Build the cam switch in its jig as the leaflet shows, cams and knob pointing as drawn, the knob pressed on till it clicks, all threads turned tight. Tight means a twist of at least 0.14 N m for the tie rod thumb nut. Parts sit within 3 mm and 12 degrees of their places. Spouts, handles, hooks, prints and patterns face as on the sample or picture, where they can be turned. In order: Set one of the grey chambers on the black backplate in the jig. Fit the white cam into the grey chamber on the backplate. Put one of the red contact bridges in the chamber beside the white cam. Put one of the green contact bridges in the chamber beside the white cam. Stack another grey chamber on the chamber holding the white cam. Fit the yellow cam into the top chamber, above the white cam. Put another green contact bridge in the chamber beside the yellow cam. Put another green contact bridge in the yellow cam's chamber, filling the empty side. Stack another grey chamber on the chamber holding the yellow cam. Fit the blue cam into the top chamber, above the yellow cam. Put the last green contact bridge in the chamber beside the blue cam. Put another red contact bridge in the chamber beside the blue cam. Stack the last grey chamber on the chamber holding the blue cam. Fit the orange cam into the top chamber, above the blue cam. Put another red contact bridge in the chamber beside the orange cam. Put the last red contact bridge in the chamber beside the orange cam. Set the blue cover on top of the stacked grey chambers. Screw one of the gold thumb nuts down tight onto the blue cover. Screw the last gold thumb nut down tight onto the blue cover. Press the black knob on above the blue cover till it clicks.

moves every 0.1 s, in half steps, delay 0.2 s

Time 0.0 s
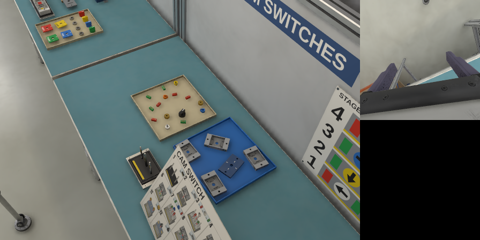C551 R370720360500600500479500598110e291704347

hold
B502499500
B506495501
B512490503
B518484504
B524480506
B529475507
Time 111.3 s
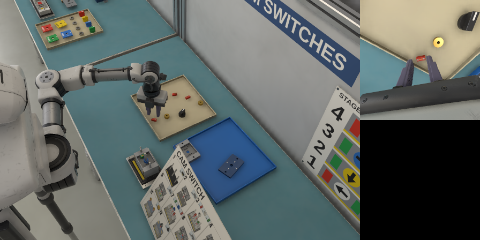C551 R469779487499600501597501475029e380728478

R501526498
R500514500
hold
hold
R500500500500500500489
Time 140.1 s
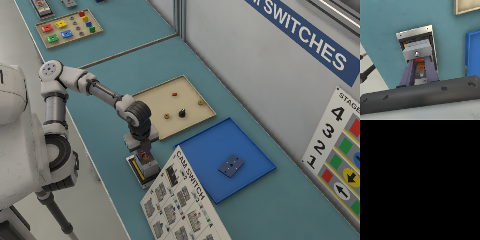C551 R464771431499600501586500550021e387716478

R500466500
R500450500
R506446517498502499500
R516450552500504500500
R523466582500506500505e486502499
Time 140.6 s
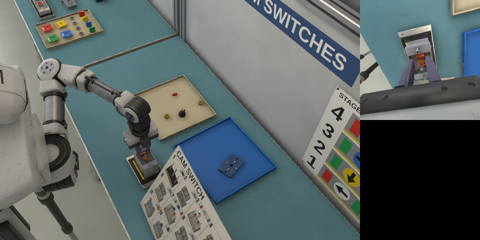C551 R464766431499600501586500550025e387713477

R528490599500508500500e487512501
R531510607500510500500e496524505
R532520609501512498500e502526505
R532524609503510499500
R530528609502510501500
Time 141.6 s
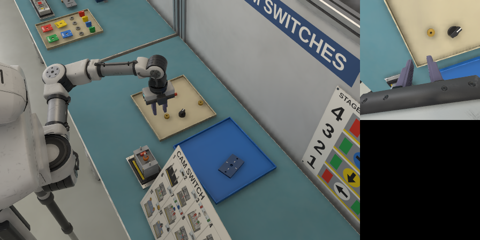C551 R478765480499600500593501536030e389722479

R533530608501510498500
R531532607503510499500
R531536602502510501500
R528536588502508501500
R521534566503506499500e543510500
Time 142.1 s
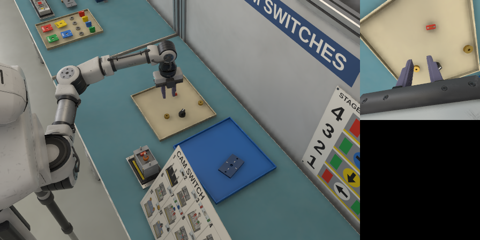C551 R485772509499600500596501528030e401726481

R514526542503504499500
hold
R503506503
hold
hold
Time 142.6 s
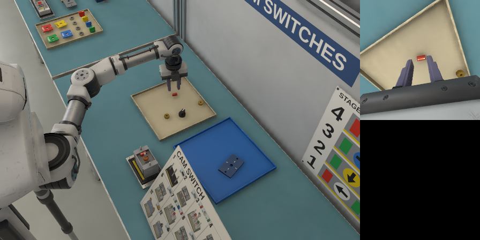C551 R489779524499600500597501523030e411728481

R502516501
R502532501
R501536498
R501526498
R500512500
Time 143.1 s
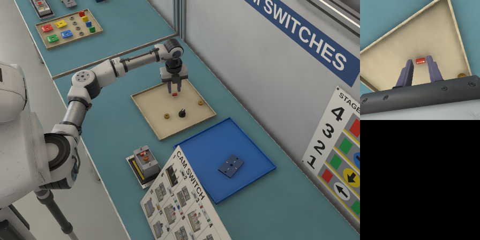C551 R490783524499600501597501523030e411730481

R500504500
hold
R500500500500500500488
hold
hold
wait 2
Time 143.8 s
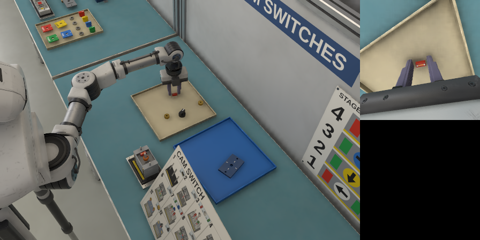C551 R490785524499600501597501523030e411732481

hold
R500500500500500500496
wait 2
R500482500
R499460497
R495440479500498500500e489468500
R490436455500496500500e472462500
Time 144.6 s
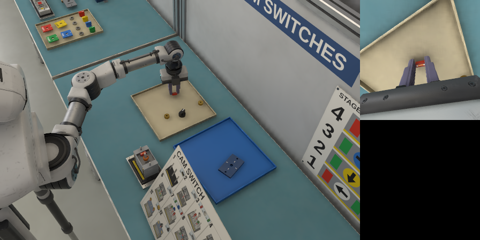C551 R490783524499600501597501523021e411732481

R484446427500494500500
R478462408498492499500
R476474398498492499500
R474476397497492501500e456488498
R474478397499490502500e458488496
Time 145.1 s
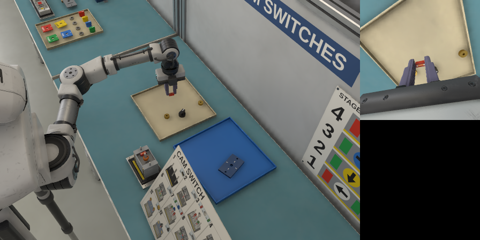C551 R486770507500600502596500528021e402725481

R475476395497490501500e469490496
R476478396497492501500e474492496
R476478396497492501500e474478494
R476476396498490499500e477450489
R475476395498490499500e479446487
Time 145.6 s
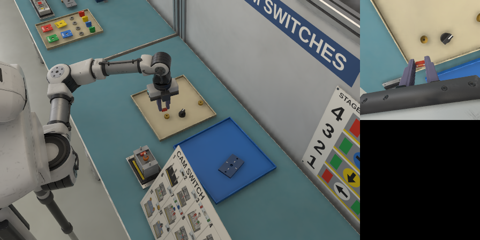C551 R480764480499600501594500535021e392722480

R475476395497492501500e488462491
R476478396497492501500e498472493
R476480396499492502500
R476482396500490500500
R478490397498490499500e512476496
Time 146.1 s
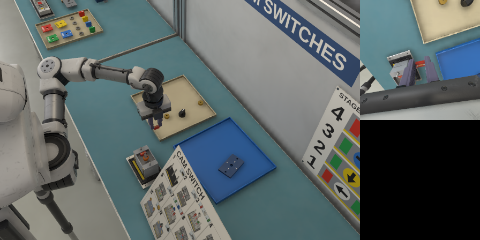C551 R474758453499600501590500543021e388712477

R479502401498492499500e519476497
R482520415497494501500e525496503
R486536432497494501500e529518509
R492546460e520526510
R497546486e508522507
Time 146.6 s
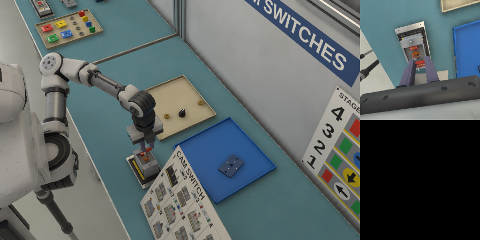C551 R468759428499600501587500549021e392706476

R500530500
R500512500
hold
hold
R502504501
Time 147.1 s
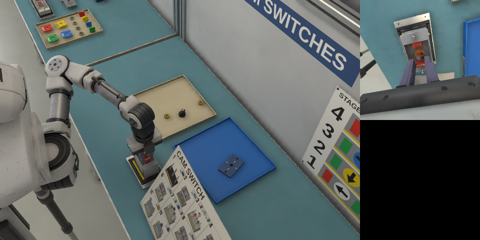C551 R467767425499600500587500550021e395711478

R502510501
R503512499
R501510496
R501510496
R501514498
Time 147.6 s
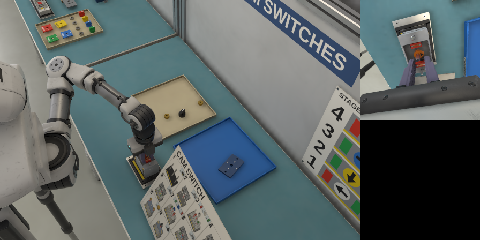C551 R468769425499600500587500550021e395712478

R500510500
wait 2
R500500500500500500510
R500500500500500500504
R500494500
R500482500
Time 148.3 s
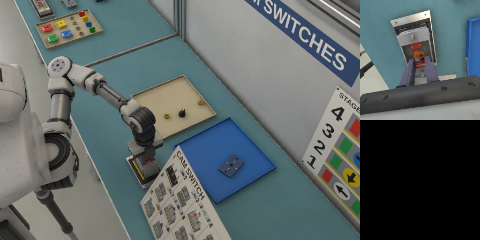C551 R468771425499600500587500550021e396713478

R500468500501500498500
R500454500e494476493
R518448503500508500500e513474494
R550450509500522500500e544482498
R580466516500536500539e573496501
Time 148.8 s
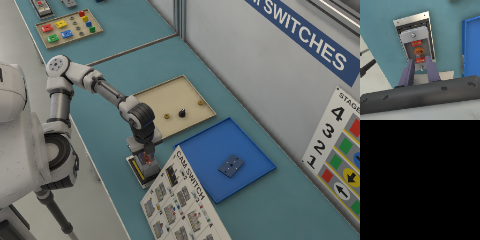C551 R468766425500600501587500550025e395710478

R596490518500544500500e587510502
R603510523500546500500e588520500
R602520530500548500500e583524496
R602528530503548499500e579532495
R603534521501546498500e582530489
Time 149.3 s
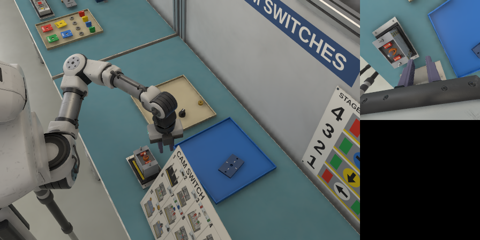C551 R485757428500600500597500525025e413710478

R603536511501546498500e584530484
R604538502501548498500e587526476
R605538496501548498500e587524470
R605538494501548498500e587522464
R602538491501546498500
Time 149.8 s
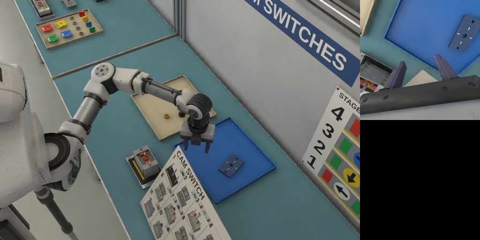C551 R515766433499600501598501478064e435717474

R599540490501544498500
R584540488501538498500
R565536489501528498500
R540526492501518498500
R517512496
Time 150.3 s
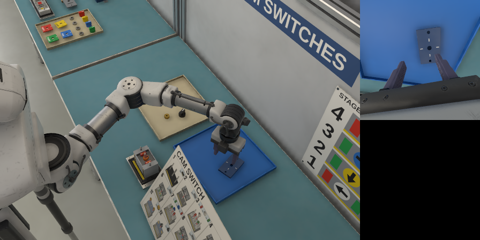C551 R540776431499600501581501442064e457724463

hold
hold
R500500500
hold
R500508500e500496500
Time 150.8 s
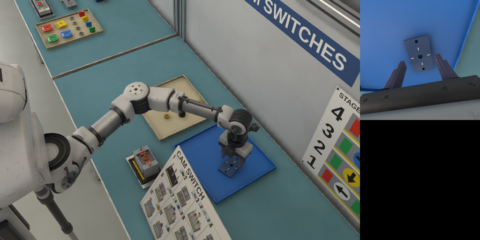C551 R545779430500600501576501435064e461726460

R500524500
R500532500
R500528500
R500520500
R500516500
R500512500
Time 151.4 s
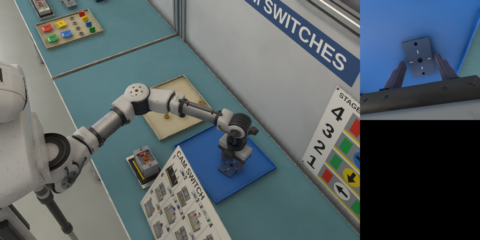C551 R545784430500600501576501436064e461728460

hold
hold
R500500500500500500487
hold
hold
hold
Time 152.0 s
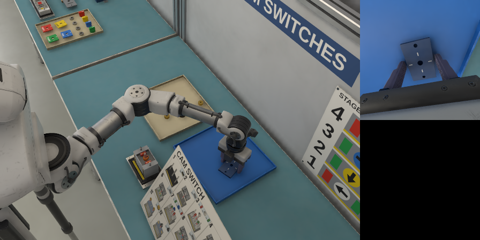C551 R545787430500600501577501436064e461729461

hold
hold
R500482500500500500495
R496462499500498500500
R477438499500490500500e483462510
R453428499500480500500
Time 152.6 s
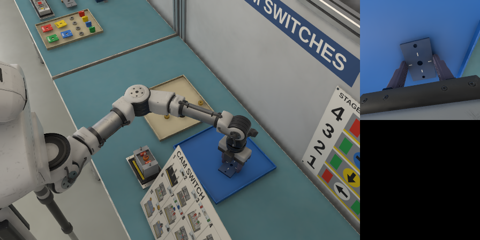C551 R545786430500600501576501436056e461729460

R425436500500468500500
R404454499499458502500
R393464499499452502500e419472543
R391466498499452502500e414468539
R389466497499452502500
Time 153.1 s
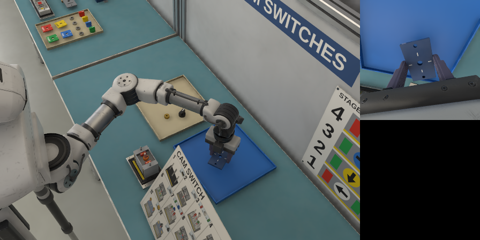C551 R531770430501600501589500454056e449721468

R389466497499452502500
R389470497499452502500e409476524
R389474497499450502500e405472518
R389484497499450502500e399480516
R389494499499450502500e397488511
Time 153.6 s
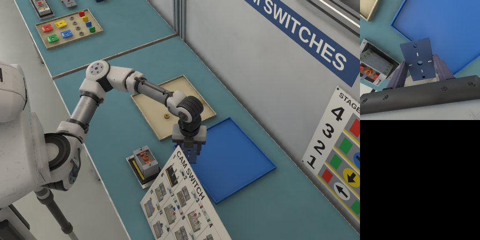C551 R502762429500600501600500496056e426714476

R389504499497452501500e393494505
R396508498497454501500e395496499
R417508497500462500500
R441506498499474502500
R468502498499486502500
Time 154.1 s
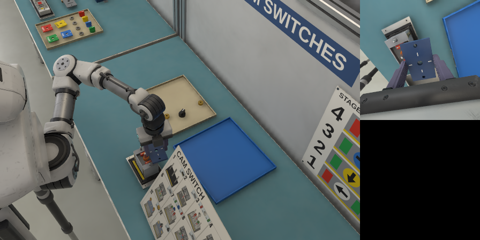C551 R474761428500600501592499539056e399710478

hold
R500500500
hold
hold
R500504500
